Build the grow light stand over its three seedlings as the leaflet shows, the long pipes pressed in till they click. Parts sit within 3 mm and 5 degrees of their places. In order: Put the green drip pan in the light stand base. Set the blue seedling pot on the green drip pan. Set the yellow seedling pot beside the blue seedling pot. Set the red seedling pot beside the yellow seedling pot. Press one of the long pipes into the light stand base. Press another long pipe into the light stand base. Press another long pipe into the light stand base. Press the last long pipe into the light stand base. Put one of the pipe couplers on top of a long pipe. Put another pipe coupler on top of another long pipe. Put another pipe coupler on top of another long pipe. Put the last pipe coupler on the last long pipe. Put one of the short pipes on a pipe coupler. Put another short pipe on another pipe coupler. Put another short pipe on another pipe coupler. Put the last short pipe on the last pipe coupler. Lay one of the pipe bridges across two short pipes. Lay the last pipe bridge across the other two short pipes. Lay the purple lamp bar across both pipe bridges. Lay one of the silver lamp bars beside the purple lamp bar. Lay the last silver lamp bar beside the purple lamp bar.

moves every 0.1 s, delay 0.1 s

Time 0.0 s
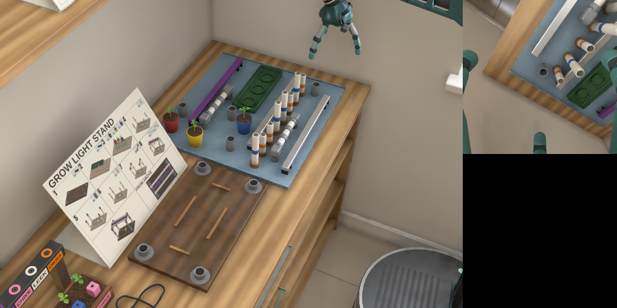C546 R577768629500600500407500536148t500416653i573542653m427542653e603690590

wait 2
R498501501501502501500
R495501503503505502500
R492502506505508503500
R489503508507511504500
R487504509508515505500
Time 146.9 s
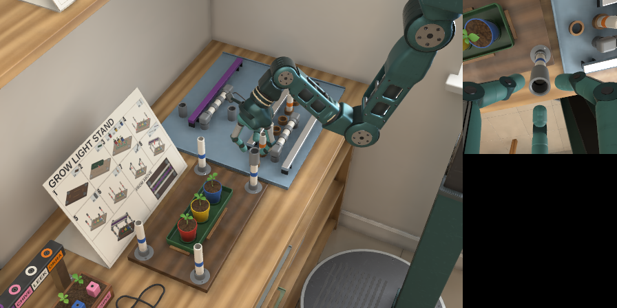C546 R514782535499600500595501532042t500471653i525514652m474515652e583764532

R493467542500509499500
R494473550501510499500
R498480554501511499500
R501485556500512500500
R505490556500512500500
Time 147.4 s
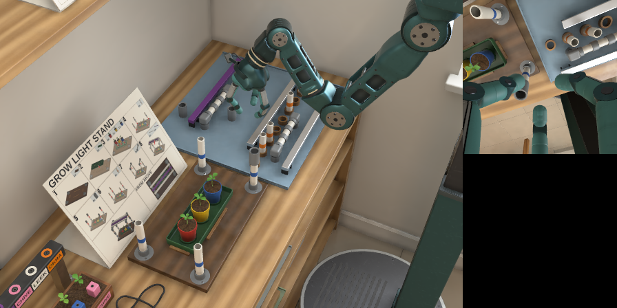C546 R511766556500600500599500517042t500471653i525515652m474515652e570757543

R508494556501512500500
R512497556501512500500
R515499556500512500500
R519502555500512500500
R522504553501512500500
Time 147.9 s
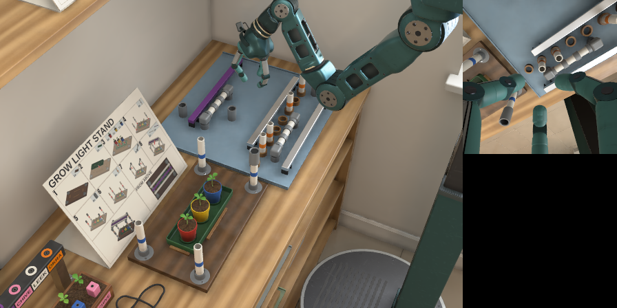C546 R516763585500600500600500495042t500471653i525515652m474515652e570753557

R525506550501512499500
R528507549501512500500
R531510547501512500500
R533513545500511500500
R535515543500511500500
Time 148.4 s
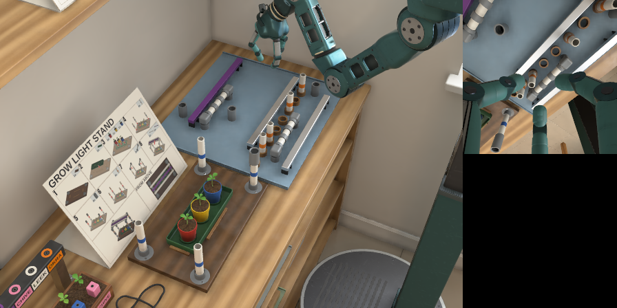C546 R530766611500600500597500474042t500471653i525515652m474515652e577752567

R537517541501511500500
R539521537501511499500
R540524534501511499500
R540527530500511500500
R539531527500510500500
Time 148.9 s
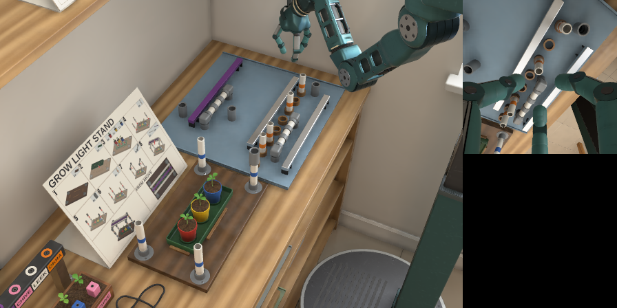C546 R549776631501600499590499456042t500471653i525515652m474515652e588752572

R537535524501509500500
R534539520501508500500
R528542516501507500500
R521544511501505499500
R514543507501503499500
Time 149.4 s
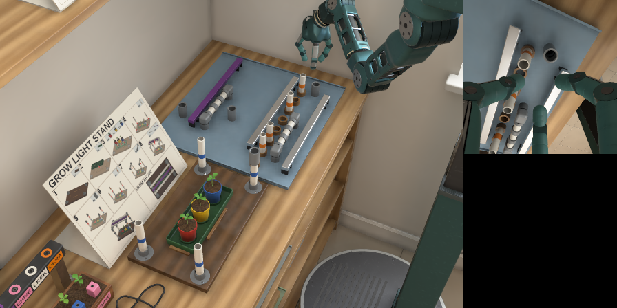C546 R567795643500600499581499442042t500471653i525515652m474515652e597755572

R509540504501502500500
R504529501
R502514500
hold
R500499500500500500500
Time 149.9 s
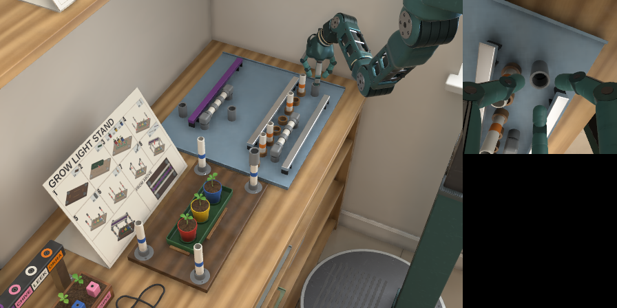C546 R572812645500600500579499439042t500471653i525515652m474515652e599756570

hold
R499503500
R499510500
R499515500
R500515500
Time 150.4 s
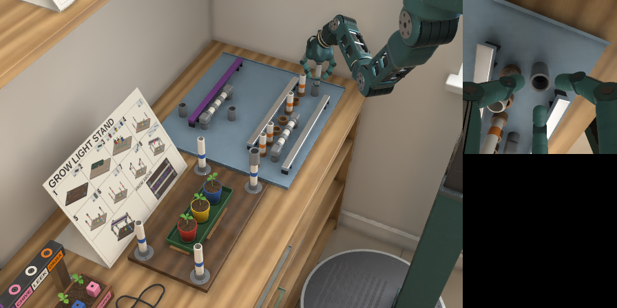C546 R572814645501600500579499439042t500471653i525515652m474515652e599756570

R500514500
R500513499
R500512499
R500510500
R500507500
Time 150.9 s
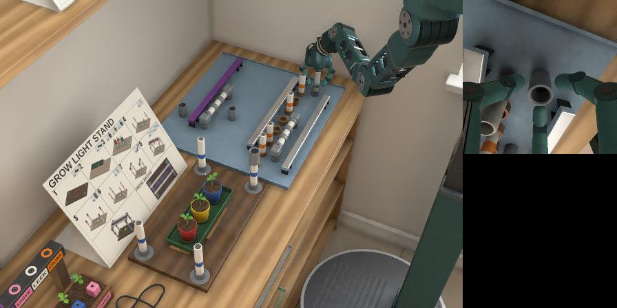C546 R572821645500600500579499439042t500471653i525515652m474515652e599756570

hold
hold
Rt500501500
Rt500505500i496498500m504498500
Rt500505500
Rt500505500m504498500
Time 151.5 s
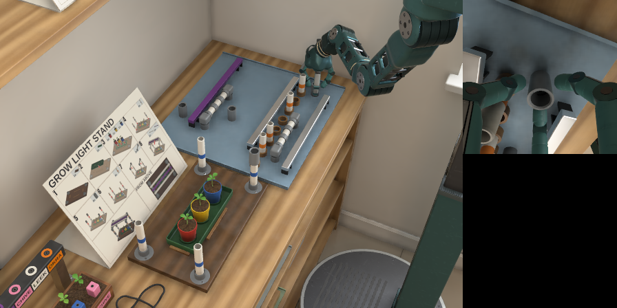C546 R572822645500600500579499439038t500474653i524514652m476514652e599756570

Rt500505500i496498500m504498500
Rt500505500m504498500
Rt500505500i496498500m504498500
Rt500505500i496498500m504498500
Rt500501500i499500500m501500500
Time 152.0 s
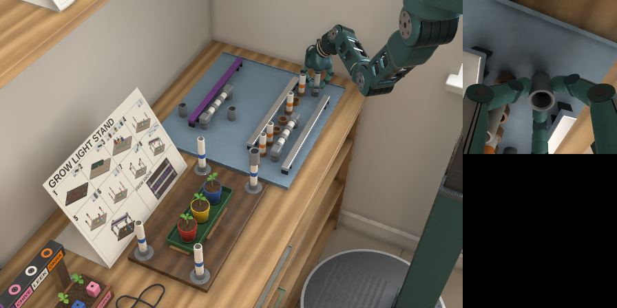C546 R572822645500600500579499439026t500481653i520511653m481511653e599756570

Rt500505497i495497497m506497497
Rt500509495i489494494m511494494
Rt500512495i486492493m514492493
Rt500511495
R500496500
R500491500
R500485500
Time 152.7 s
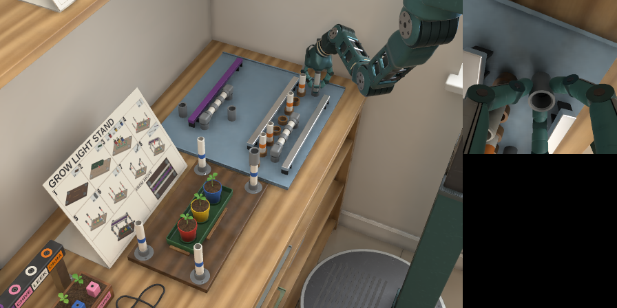C546 R572821645500600500579500439024t500482652i518511652m482510652e599756570

R500481500
R500483500
hold
hold
hold
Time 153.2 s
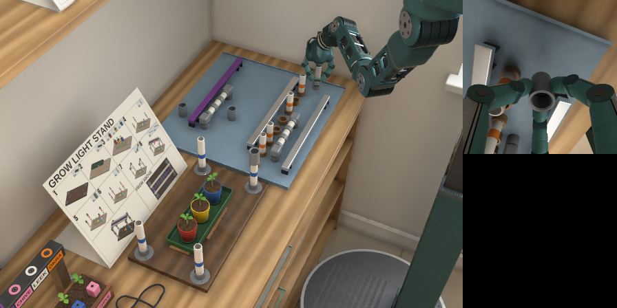C546 R572815645500600500579499439024t500482652i518511652m482510652e599756570

R500497500
R498484499
R496469497
R492458494500499500500
R488456489500497500500
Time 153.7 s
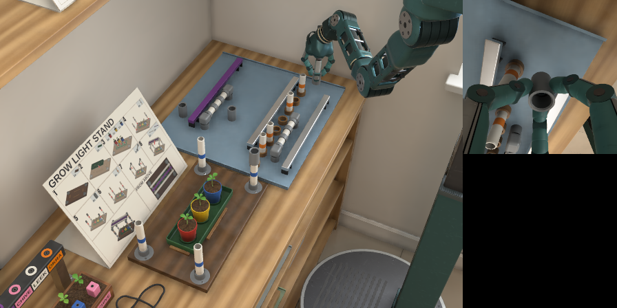C546 R571806644500600500579500439024t500482652i518511652m482510652e599756570

R482455485500496500500
R478457482499496500500
R474459478499495500500
R471462474499493500500
R468466471500492500500
